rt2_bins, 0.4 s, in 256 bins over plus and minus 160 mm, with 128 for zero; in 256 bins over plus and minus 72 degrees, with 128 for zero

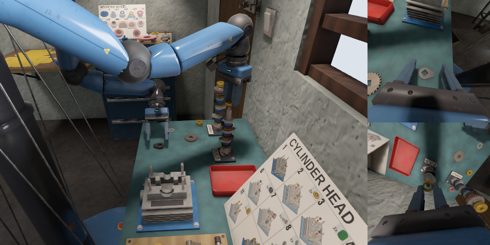R 601 68 241, 0 0 -100, -61 80 0, 25. L 334 126 47, 4 -76 -64, -100 -5 0, 62. Base. Camera 446 -606 589, -1 84 -54, 100 0 -2

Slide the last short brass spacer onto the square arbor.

0 130 129 111 128 128 128 254 128 128 109 128 128 128 86 128 128 128
